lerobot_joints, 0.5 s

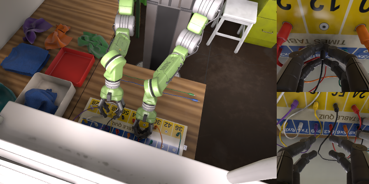R joints -12 9 30 75 146 102 64, 642 -95 166, 47 5 -88, -10 99 0, 26, tips 18 -21 147, 18 21 147, -18 21 146, -18 -21 147. L joints -18 12 19 63 149 72 90, 661 55 66, 57 -1 -82, 0 100 -1, 0, tips 18 6 147, 18 -6 148, -18 -9 147, -18 8 146. Torso joints 750. Base. Camera 911 99 942, -46 -13 -88, -30 95 2
{"right_j1.pos": -11.5, "right_j2.pos": 8.6, "right_j3.pos": 29.7, "right_j4.pos": 74.6, "right_j5.pos": 145.7, "right_j6.pos": 102.0, "right_j7.pos": 63.6, "right_grip.pos": 21, "right_thumb_x.pos": 18.3, "right_thumb_y.pos": -21.2, "right_thumb_z.pos": 146.6, "right_index_x.pos": 18.4, "right_index_y.pos": 20.9, "right_index_z.pos": 146.6, "right_middle_x.pos": -18.4, "right_middle_y.pos": 20.5, "right_middle_z.pos": 146.3, "right_ring_x.pos": -18.4, "right_ring_y.pos": -21.0, "right_ring_z.pos": 146.8, "left_j1.pos": -17.7, "left_j2.pos": 12.3, "left_j3.pos": 18.8, "left_j4.pos": 62.8, "left_j5.pos": 149.4, "left_j6.pos": 71.6, "left_j7.pos": 90.2, "left_grip.pos": 0, "left_thumb_x.pos": 18.3, "left_thumb_y.pos": 6.0, "left_thumb_z.pos": 147.2, "left_index_x.pos": 18.4, "left_index_y.pos": -6.0, "left_index_z.pos": 147.6, "left_middle_x.pos": -18.4, "left_middle_y.pos": -8.8, "left_middle_z.pos": 146.7, "left_ring_x.pos": -18.4, "left_ring_y.pos": 8.3, "left_ring_z.pos": 146.4, "t1.pos": 750.5, "forward.pos": 0.0, "left.pos": 0.0, "turn_left.pos": 0.0}

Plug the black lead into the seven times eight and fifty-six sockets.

{"right_j1.pos": -11.5, "right_j2.pos": 8.4, "right_j3.pos": 29.9, "right_j4.pos": 74.9, "right_j5.pos": 145.5, "right_j6.pos": 102.3, "right_j7.pos": 63.5, "right_grip.pos": 21, "right_thumb_x.pos": 18.3, "right_thumb_y.pos": -21.3, "right_thumb_z.pos": 146.6, "right_index_x.pos": 18.4, "right_index_y.pos": 21.5, "right_index_z.pos": 146.5, "right_middle_x.pos": -18.4, "right_middle_y.pos": 21.2, "right_middle_z.pos": 146.2, "right_ring_x.pos": -18.4, "right_ring_y.pos": -21.6, "right_ring_z.pos": 146.7, "left_j1.pos": -17.5, "left_j2.pos": 12.3, "left_j3.pos": 20.2, "left_j4.pos": 63.2, "left_j5.pos": 148.9, "left_j6.pos": 75.7, "left_j7.pos": 87.9, "left_grip.pos": 0, "left_thumb_x.pos": 18.3, "left_thumb_y.pos": 1.0, "left_thumb_z.pos": 145.2, "left_index_x.pos": 18.4, "left_index_y.pos": 2.1, "left_index_z.pos": 144.7, "left_middle_x.pos": -18.4, "left_middle_y.pos": -1.9, "left_middle_z.pos": 144.8, "left_ring_x.pos": -18.4, "left_ring_y.pos": 1.0, "left_ring_z.pos": 145.0, "t1.pos": 749.7, "forward.pos": -0.1, "left.pos": 0.0, "turn_left.pos": 0.0}
